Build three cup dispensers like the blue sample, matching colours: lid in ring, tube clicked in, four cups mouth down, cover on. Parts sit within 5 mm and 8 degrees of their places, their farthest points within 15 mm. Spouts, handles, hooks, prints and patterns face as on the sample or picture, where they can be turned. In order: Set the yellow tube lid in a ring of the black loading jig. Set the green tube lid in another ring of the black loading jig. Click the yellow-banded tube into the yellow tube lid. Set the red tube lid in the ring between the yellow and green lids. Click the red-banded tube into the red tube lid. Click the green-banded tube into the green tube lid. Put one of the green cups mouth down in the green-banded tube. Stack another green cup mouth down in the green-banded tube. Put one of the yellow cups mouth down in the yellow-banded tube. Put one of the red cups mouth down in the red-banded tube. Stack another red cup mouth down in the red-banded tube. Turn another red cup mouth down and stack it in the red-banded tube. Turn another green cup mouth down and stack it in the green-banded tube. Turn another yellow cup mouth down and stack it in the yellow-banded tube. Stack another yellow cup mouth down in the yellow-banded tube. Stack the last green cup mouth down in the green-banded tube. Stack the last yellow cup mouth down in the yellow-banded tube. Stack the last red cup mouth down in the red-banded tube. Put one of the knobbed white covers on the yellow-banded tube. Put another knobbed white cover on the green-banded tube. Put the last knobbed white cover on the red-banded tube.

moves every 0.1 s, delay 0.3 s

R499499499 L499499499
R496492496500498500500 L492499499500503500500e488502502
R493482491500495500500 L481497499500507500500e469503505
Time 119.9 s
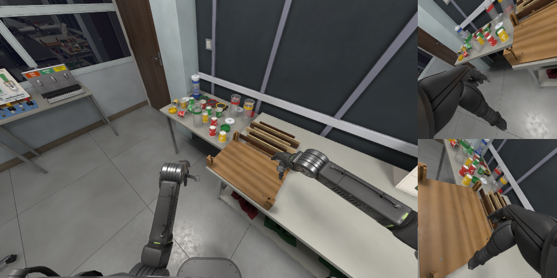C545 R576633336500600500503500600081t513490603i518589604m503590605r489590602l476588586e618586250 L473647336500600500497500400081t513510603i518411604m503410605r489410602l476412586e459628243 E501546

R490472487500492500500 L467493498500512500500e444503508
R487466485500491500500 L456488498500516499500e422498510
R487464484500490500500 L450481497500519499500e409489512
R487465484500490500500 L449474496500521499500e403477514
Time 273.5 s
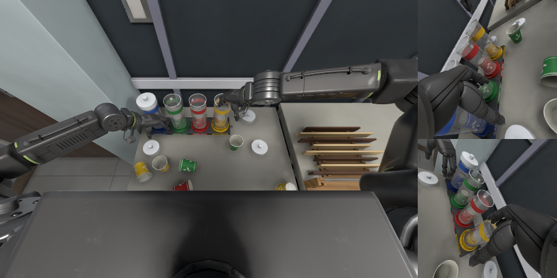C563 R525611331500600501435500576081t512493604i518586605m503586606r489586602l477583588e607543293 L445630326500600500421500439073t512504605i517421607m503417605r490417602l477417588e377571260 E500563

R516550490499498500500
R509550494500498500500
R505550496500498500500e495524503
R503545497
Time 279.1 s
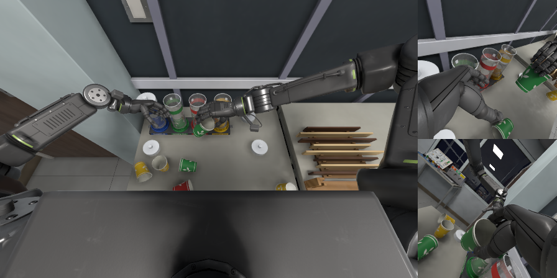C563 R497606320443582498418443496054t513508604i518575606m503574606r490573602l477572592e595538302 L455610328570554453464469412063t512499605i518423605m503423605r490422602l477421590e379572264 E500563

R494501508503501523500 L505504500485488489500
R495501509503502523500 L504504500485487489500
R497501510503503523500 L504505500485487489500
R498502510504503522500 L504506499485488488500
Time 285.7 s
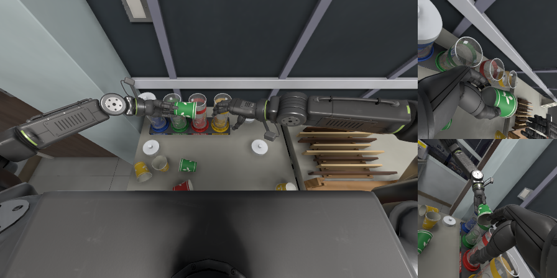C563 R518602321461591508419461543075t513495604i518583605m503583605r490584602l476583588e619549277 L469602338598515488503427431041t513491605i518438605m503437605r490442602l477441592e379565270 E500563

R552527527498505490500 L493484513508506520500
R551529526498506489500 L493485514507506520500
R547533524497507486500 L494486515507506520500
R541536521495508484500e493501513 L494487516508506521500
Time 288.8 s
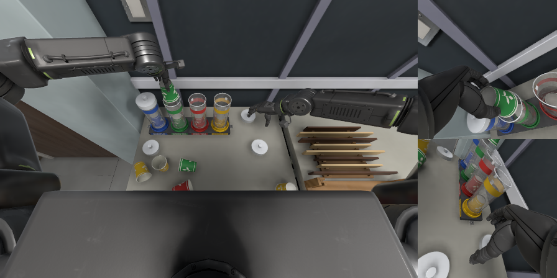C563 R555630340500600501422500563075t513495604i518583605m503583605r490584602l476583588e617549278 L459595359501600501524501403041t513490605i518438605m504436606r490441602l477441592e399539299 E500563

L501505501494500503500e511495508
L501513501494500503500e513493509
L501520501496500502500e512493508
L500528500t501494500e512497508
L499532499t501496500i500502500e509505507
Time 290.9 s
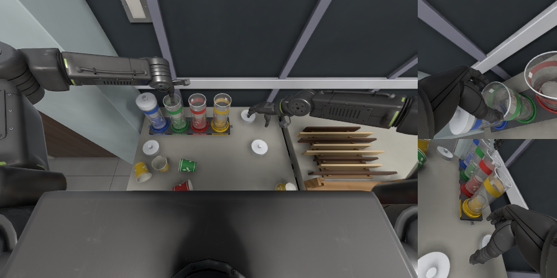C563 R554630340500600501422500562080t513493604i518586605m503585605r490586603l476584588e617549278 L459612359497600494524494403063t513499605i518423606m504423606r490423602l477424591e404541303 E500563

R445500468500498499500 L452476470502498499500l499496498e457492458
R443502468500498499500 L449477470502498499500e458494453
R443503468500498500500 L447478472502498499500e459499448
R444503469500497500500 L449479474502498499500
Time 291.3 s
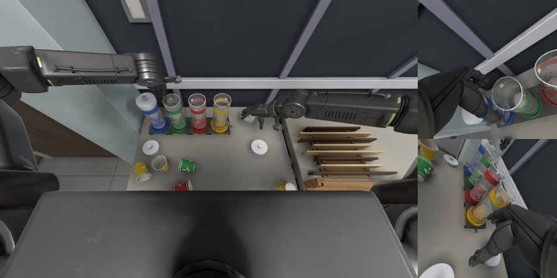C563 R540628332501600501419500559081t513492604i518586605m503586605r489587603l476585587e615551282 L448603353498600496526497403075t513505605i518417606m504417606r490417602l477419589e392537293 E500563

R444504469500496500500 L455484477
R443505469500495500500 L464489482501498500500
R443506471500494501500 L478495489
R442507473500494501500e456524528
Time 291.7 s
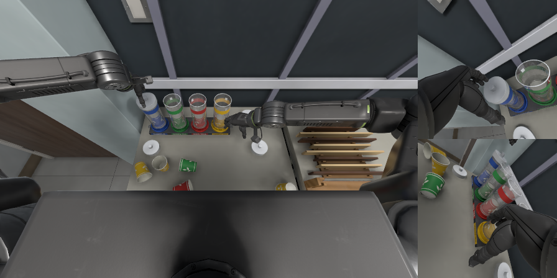C563 R520630321502600500417501556081t513492604i518586605m503586605r490587603l476585587e607558291 L431597344500600499528499404075t513505605i518417606m504417606r490417602l477420590e379538274 E500563

R442509477500494501500e451523527 L498499498
R442510479500495501500e447523524 L501499499
R441510480500495501500e444523520
R440510481500496501500e442522516
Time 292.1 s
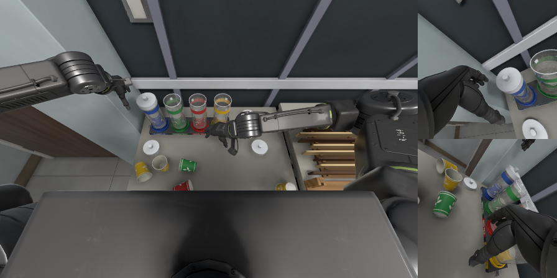C563 R502632313502600500414501551081t513492604i518586605m503586605r490587603l476585587e592567301 L425596342500600500529500404075t513505605i518417606m504417606r490417602l477420590e376540268 E500563

R440510482500497501500e440522511
R440510483500497501500e440520506
R440511484e440519502
R440511484500498501500e440517498
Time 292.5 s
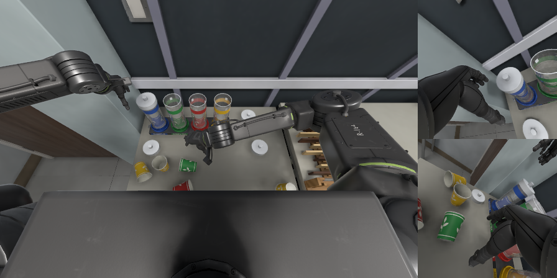C563 R479636306501600500411501546081t513492604i518586605m503586605r490587603l476585587e572574308 L425595341500600499529500404075t513505605i518417606m504417606r490417602l477419589e376539268 E500563

R440511485500498501500e440515494
R443511486500497501500e445518487
R453513488501496501500e458522483
R466515491501495501500e471523482
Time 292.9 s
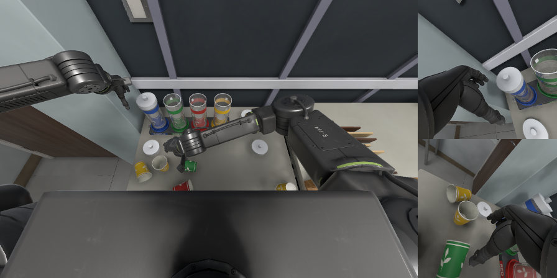C563 R460639301501600499410501544081t513492604i518586605m503586605r490587603l476585587e550580308 L425595341500600499529499404075t513505605i518417606m504417606r490417602l477419589e376539268 E500563

R482512495e485517487
R494506498500498501500
R500501500
hold
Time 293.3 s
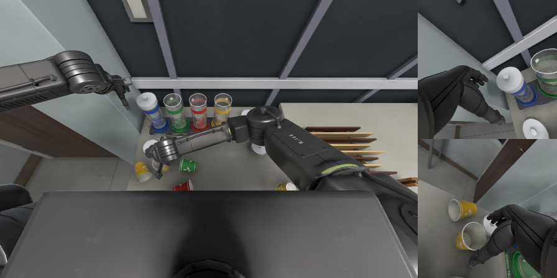C563 R444644297501600500408501539081t513492604i518586605m503586605r490587603l476585587e538587302 L425595341500600499529499404075t513505605i518417606m504417606r490417602l477418589e377539268 E500563

hold
hold
hold
R502500499 L502499499
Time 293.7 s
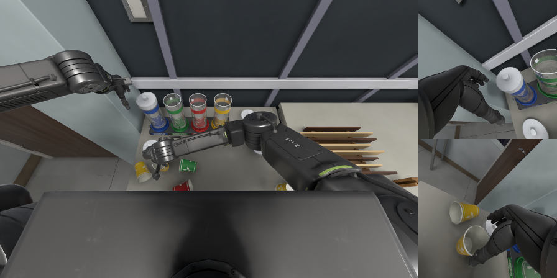C563 R443645297500600499408500538081t513492604i518586605m503586605r490587603l476585587e538588302 L425595341500600499529499404075t513505605i518417606m504417606r490417602l477418589e376539268 E500563

R503500499 L502498499
hold
hold
hold
R501509500e500509493
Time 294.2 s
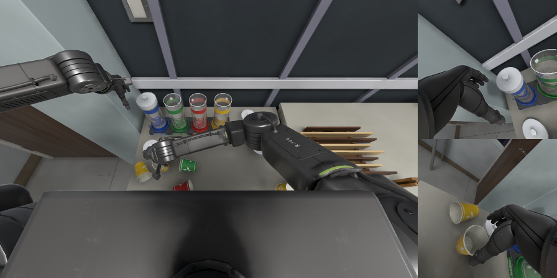C563 R443645297500600499408500538081t513492604i518586605m503586605r490587603l476585587e538588302 L426595341500600499529499404075t513505605i518417606m504417606r490417602l477418589e376539269 E500563

R501519500e501519487
R502526500501500500500e502525481
R502526500t500504500i500499500m500497500r500498500l500498501e502525480
R502518500t500506500i500496500m500495500r500496500l500496502e501519484
R502510499t500506500m500495500e501514488
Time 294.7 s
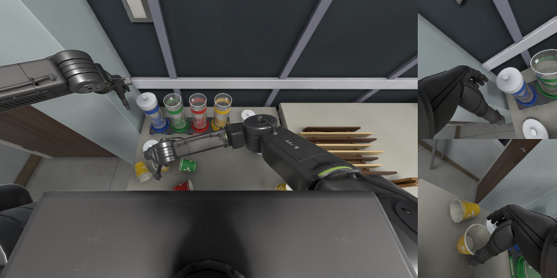C563 R443649298500600499408500538081t513492604i518586605m503586605r490587603l476585587e539593298 L426595341500600499529499404075t513505605i518417606m504417606r490417602l477418589e377539268 E500563

Rt500505500i500496500m500495500r500496500e501507494
Rt500506500i500495500m500495500r500496500l501498501
Rt500506500i500495500m500495500r500496500l501498501
Rt500506500i500496500m500495500r500496500l500497501
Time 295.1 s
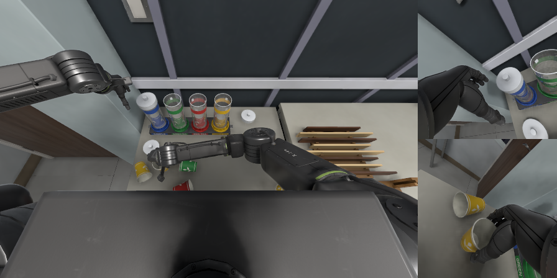C563 R443655298500600500408500538071t513499604i518582605m503581605r490583602l476582589e540599294 L426595341500600499529499404075t513505605i518417606m504417606r490417602l477418589e377539269 E500563

Rt500501500i500501500m500495500r500496500l500496502
Rt500502500i500499500m500499500r500495500l500496502
Rt500507500i500497500r500494500l500495501
hold
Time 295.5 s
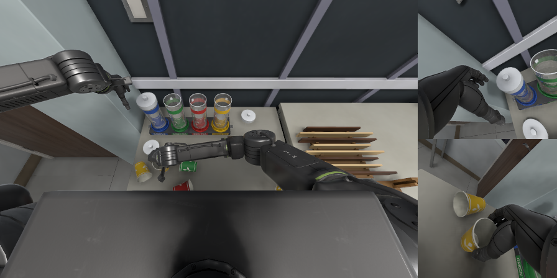C563 R443655298500600500408500538061t513503604i518578605m503576605r490578602l477578590e540599293 L426595341500600499529499404075t513505605i518417606m504417606r490417602l477418589e377539269 E500563

Ri500497500m500498500r500497500l500498500
Ri500497500m500496500r500498500l500500499
hold
R501498499m500497500l499502499 L501499499500500499500t500498500i500502500m500502500r500504500l500503501
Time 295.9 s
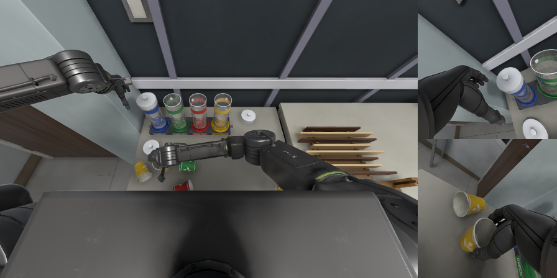C563 R443655298500600500408500538059t513505604i518577605m503576605r490573602l477571593e540599293 L426595341500600499529499404075t513505605i518417606m504417606r490417602l477418589e377539269 E500563

R501488499500499505500e508505497 L501495499498498496500t500496500i500504500m500504500r500505500
R502476499501498510500e518509495 L501492499496496491500
R504464499502497516500e527508497 L503493499493494487500t500497500i500503500m500504500
R507456500502495518500e532501503 L507497497491493484500t500501500i500499500m500500499
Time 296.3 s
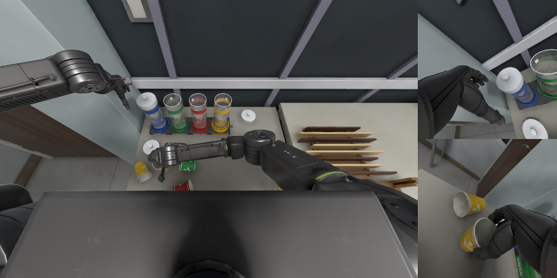C563 R443654298499600500408499538057t513506604i518576605m503575605r490572602l478569593e540599293 L426595341501600499529498404071t513503605i518419606m504419606r490420602l477422591e376539268 E500563

R512454499500491517500t499506500i500496500m500497500r500497500l499502498 L511502496490493482500t500496500i500502500m500501499
R517456500498486514500 L513506495490492481500t500500499i500501500m500501500
R522462499497482510500 L514509494490492481500t500499500i499500500
R526465500496480507500t500506500r500500499 L515510493490492481500t500496500i500502500m500503500
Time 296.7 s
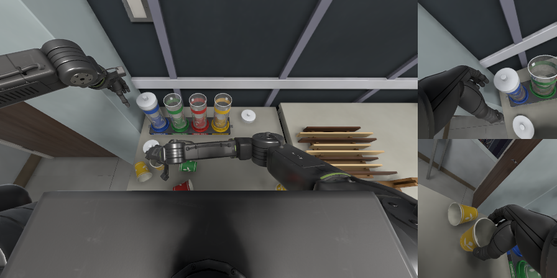C563 R444642298482598502408482534057t513506604i518576605m503575605r490571602l477569593e551600294 L427593341517598491534486407067t513501605i518421606m504421605r490422602l477424591e376539268 E500563

R529463501495480508500 L515509493490492481500t500499500i500501500m500501500
R531456502494482510500 L516510493490492481500
R531449503494486514500 L516510494490492481500m500499500e500502501
R529444504494490518500 L516511493490492481500
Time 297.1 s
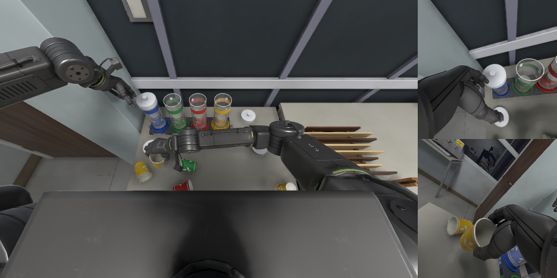C563 R451629298471595493405472515055t512507604i518574605m503574605r490570602l476571591e562588302 L433596339540590482537466414062t513498605i517423606m504424605r490422602l477424591e376541267 E500563

R527444506494494520500 L515510493490492481500
R525448509494498521500 L515511493490492481500
R525457512495501522500 L515511493490492481500
R527467515496503522500 L516511494490492481500
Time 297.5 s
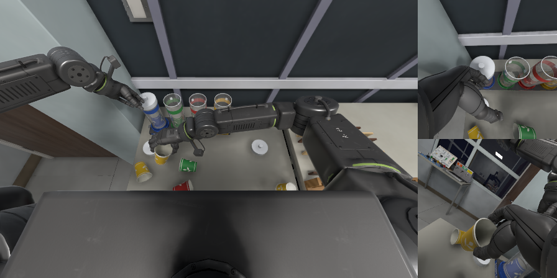C563 R462609299454587480412453502055t513507604i518574605m503574605r490571602l476571591e576573307 L439600336564573476535445424063t513498605i518423606m504423605r490422602l477423591e376542268 E500563

R529478520498505522500 L516511494490492482500
R530487523499506522500 L517511494490492482500
R530496527499508521500 L516511493490492481500
R531503529499509521500 L516511493490491481500
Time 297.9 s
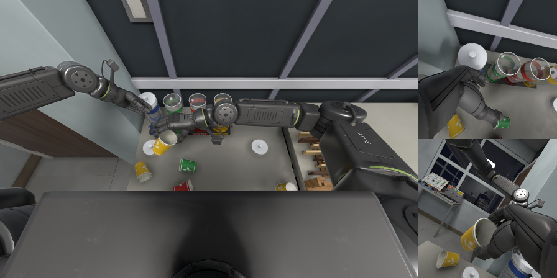C563 R469597303436573478424435505054t513507604i518574605m503574605r490571602l476571591e588583296 L444603334579556475528430434063t513498605i518423606m504423605r490422602l477423591e376545268 E500563

R531509531500511520500 L516512493490491481500
R531514532501512520500 L516512494490492481500
R530520532501512520500 L517512493490492481500
R528524530501511520500 L517512494490492481500
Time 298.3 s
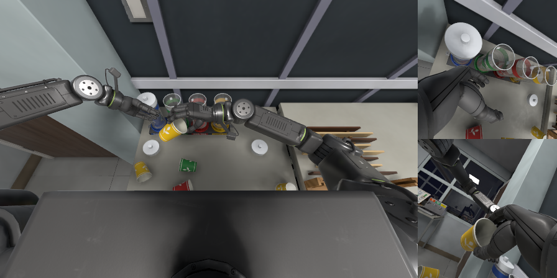C563 R480595314416552486446417513054t513507604i518574605m503574605r490571602l476571591e590600279 L451607332593530479515416447063t513498605i518423606m504423605r490422602l477423591e376549268 E500563

R522527524501509517500 L517512493490492482500
R516527516501506514500e470522479 L517511494490492482500
R509520508500503509500 L518509494490492481500
L519507495490492482500e504523500
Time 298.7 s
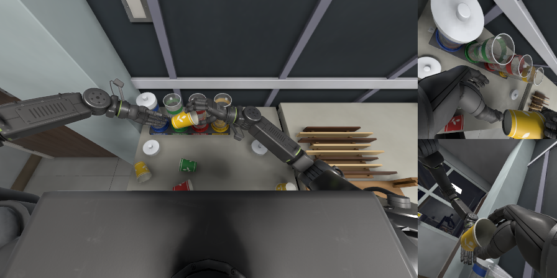C563 R488600325406534497466408517054t513507604i518574605m503574605r490571602l476571591e582612266 L456610331598508484501409458063t513498605i518423606m504423605r490422602l477423591e377555270 E500563

L518503496491493484500e504524498
L515500497493494487500e504522497
L509499498496496492500
Rt501505500m500497499
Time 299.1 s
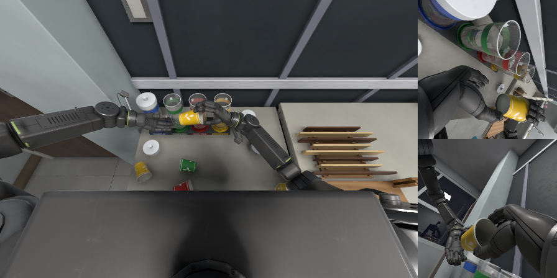C563 R491606328403524500476405518054t513508604i518574605m503574605r490571602l476571591e577615263 L463613330599485494484406468063t513498605i518423606m504423605r490422602l477423591e378562270 E500563

hold
hold
L511497496499498499500
L520494493498495498500e501506498
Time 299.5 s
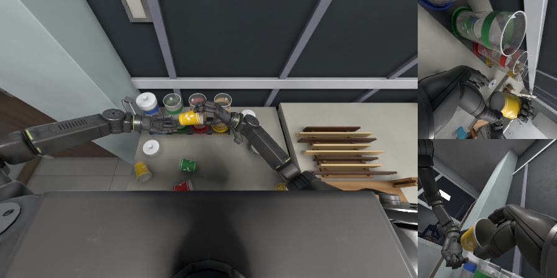C563 R491606328403524500476405518054t513507604i518574605m503574605r490571602l476571591e577615263 L465613330597476500477407472063t513498605i518423606m504423605r490422602l477423591e378566269 E500563

L527492494e503509501
L526492497499497499500t500497500i500501500m500503500r500504500l500503501e504510503
L519494499t500495500i500504500m500505500r500506500l500505501e504508504
L511497499m500505500r500506500l499505500
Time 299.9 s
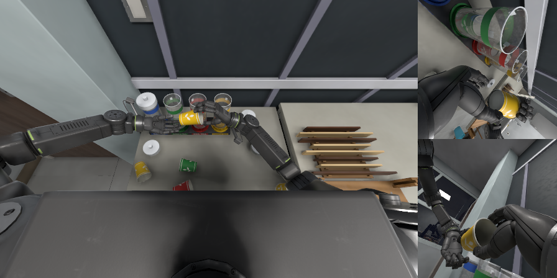C563 R491607328403524500476405518054t513508604i518574605m503574605r490571602l476571591e577615263 L469612328597474503476407473063t513498605i518423606m504423605r490422602l477423591e379567268 E500563

Lt500495500i500504500m500505500r500506500
Lt500496500i500504500m500505500r500505500l499500499
Lt500496500i500504500m500505500r500505500l500503499
Lt500496500i500504500m500505500r500505500l500505500
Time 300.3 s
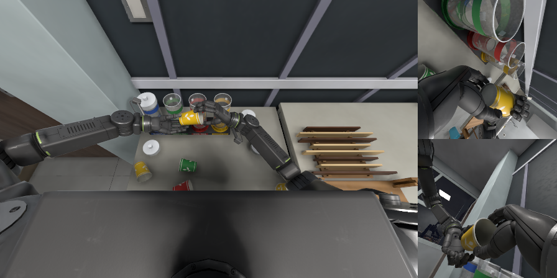C563 R491606328403524500476405518054t513508604i518574605m503574605r490571602l476571591e577615263 L475610328596474505476407473055t513494605i518427606m504428605r490428602l477430593e380569270 E500563

Lt500496500i500504500m500505500r500505500l500505500
Lt500496500i500504500m500505500r500505500l500506500
Lt500501500i500502500m500499500r500504500l500505500
Lt500496500m500501500l500501500
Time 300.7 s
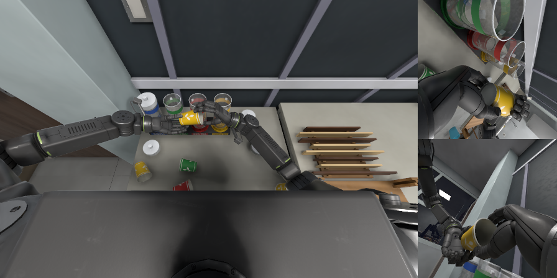C563 R491606328403524500476405518054t513508604i518574605m503574605r490571602l476571591e577615263 L475610328596474505476407473044t513490605i518431606m504434605r490435602l477434592e380569270 E500563

Lt500494500r500501500
Li500502500l500499500
Lt500494499i500503499m500503499r500501500
Rt499503500i500498500m500498500 Li500504499l500501500
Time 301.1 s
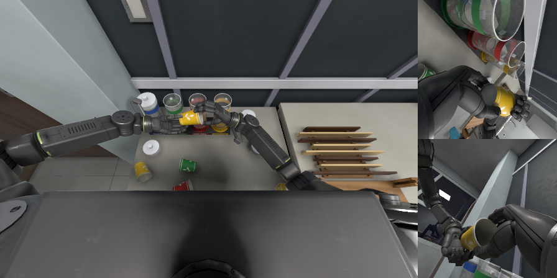C563 R491606328403524500476405518054t513508604i518574605m503574605r490571602l476571591e577615263 L475610328596474505476407473042t513488605i518432605m504434605r490439602l477437592e380569270 E500563

Rt500501500i500499500m500499500
Rt500499500i500501500m500501500r500501500
R502499499t500499500i500502500r500502500l500502500
R503499499t500498500i500503500m500502500r500503500l500503500
Rt500497500i500503500m500503500r500503500
R505499499t500493500i500505500m500506500r500507500l501504500e498502497
R515496499500501499500t500488500i500509500m500510500r500510500l501509497e504501493
R528495499499502496500t500496500i500502500m500501500r500503500l501502500e517497491 L501498500501500501500
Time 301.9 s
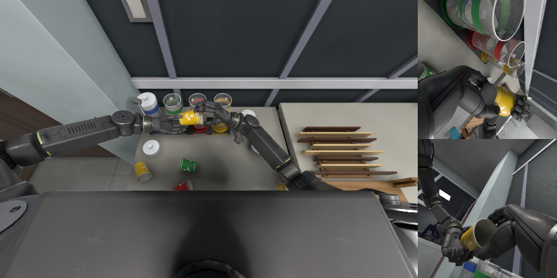C563 R491606328403524500476405518058t513506604i518576605m503576605r489573602l476574591e577615263 L475610328596474505476407473042t513488604i518433605m504434605r490439602l477437592e380569270 E500563

R542499500498504490500t500496500i500502500m500503500r500505500l500506498 L504495503504503503500
R550504502496505484500m500500501 L508492507507506506500e505499511
R553509503495506480500m500502500 L515487512511509510500
R553511505495507479500 L520484516513510512500
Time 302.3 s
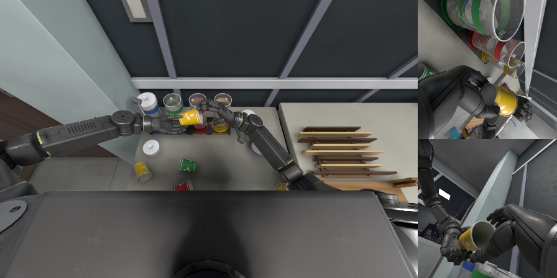C563 R497605328404527502473405519073t513497605i518582605m503582605r489580602l477579590e582614260 L475610328597474505476407473042t513488604i518433605m504434605r490439602l477437592e380569270 E500563

R552513505495507479500 L523482517515511513500
R551513506495507479500e543465496 L524482517515511513500
R550514507494507478500 L524482517515512514500
R550514508494507478500 L524483517515512514500
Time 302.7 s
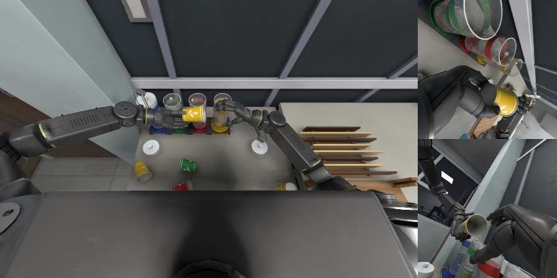C563 R515610330413549507454415527075t513495604i518583605m503583605r489584602l477582589e599605256 L480606333599486491483409463042t513488604i518433605m504434605r490439602l477437592e383566278 E500563

R549514509495507478500 L524484517515512514500
R548514509495507478500 L524485517515512514500
R546514510495507478500 L524485517515511514500
R544514510495507478500 L524486517516511514500
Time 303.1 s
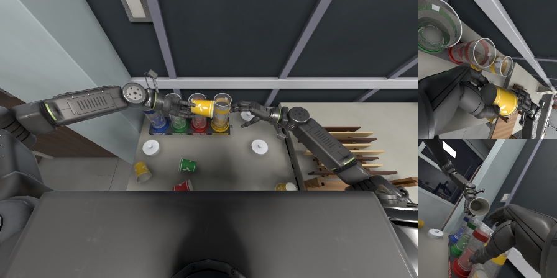C563 R536616333432573509435435538075t513495604i518583605m503584605r489584602l477582589e612592255 L489600339596507474492416446042t513488604i518433605m504434605r490439602l477437592e390559289 E500563

R542513509494507478500 L523487517516511514500
R540511507494507478500 L522488516515512514500
R538510507495508478500 L521489515515512513500
R536509506495508478500e508478506 L520490514515512513500e529480520
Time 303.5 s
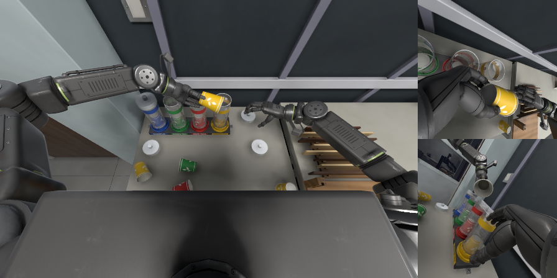C563 R552622336454589508424456548075t513495604i518583605m503584605r489584602l477582589e618581256 L498596345589529464497427432042t513488604i518433605m504434605r490439602l477437592e398553299 E500563

R534509506495507478500e505482507 L519491512515511514500e529480518
R532509505495507478500 L517491511515511514500e529480516
R526511504496506481500 L516491510515511514500
R520511503497505485500 L515492509515512514500
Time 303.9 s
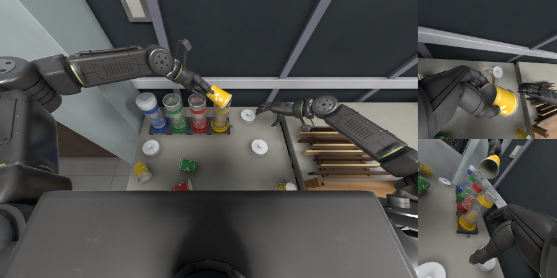C563 R566626339480598505420481557075t513495604i518583605m503584605r489584602l477582589e621574257 L505593350576550459497439420042t513488604i518433605m504434605r490439602l477437592e408546306 E500563

R511508501498503491500 L514493508515512514500
L513494508515511514500
R500500499 L512494507515511514500
R499499499 L511494506515511514500
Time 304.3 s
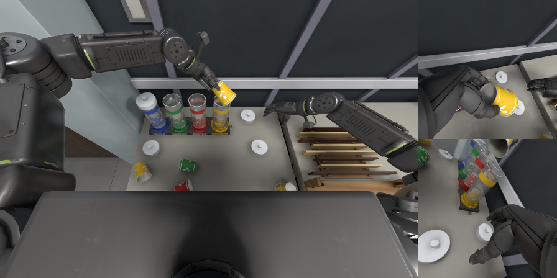C563 R575630340499600501422498563075t513495604i518583605m503584605r489584602l477582589e621572259 L510592354560569460494454411042t513488604i518433605m504434605r490439602l477437592e418541310 E500563

L511495505515512514500
L510496505515512514500
L509499504515512514500
L506501502515512513500
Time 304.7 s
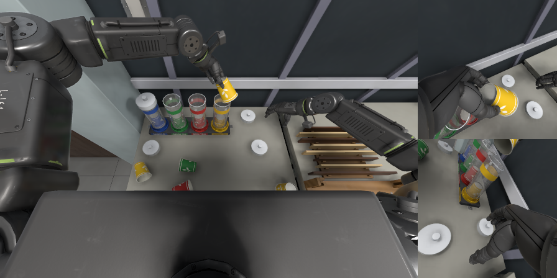C563 R575631340500600500422500563075t513495604i518583605m503584605r489584602l477582589e621572259 L513591357544583466489467406042t513488604i518433605m504434605r490439602l477437592e426535312 E500563

L504504499515512513500e517488501
L502506498515512513500
L501508497515512514500
L501508497515511514500
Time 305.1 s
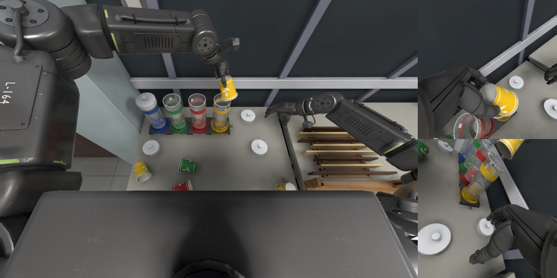C563 R575631340500600500422499563075t513495604i518583605m503584605r489584602l477582589e621572259 L516591359523595478477484404042t513488604i518433605m504434605r490439602l477437592e432531313 E500563

L500508497513510512500
L500506497511508509500
L500504498507505506500
hold
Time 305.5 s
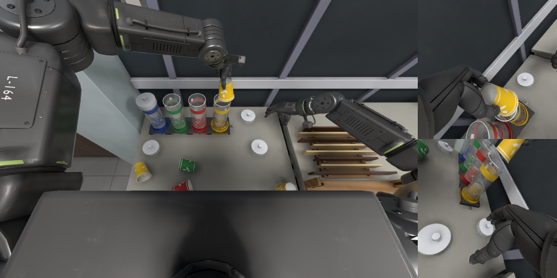C563 R575631340500600501422499563075t513495604i518583605m503584605r489584602l477582589e621572259 L516594359505600494466496406042t513488604i518433605m504434605r490439602l477437592e437528313 E500563

L499500498
hold
hold
hold
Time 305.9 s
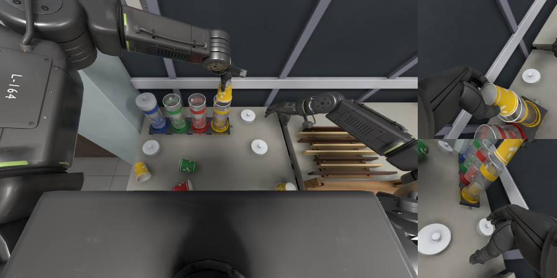C563 R575631340500600501422499563075t513495604i518583605m503584605r489584602l477582589e621572259 L516596358499600500462500408042t513488604i518433605m504434605r490439602l477437592e439527313 E500563

hold
R498499499 L498499499
R497499499 L497500499
hold
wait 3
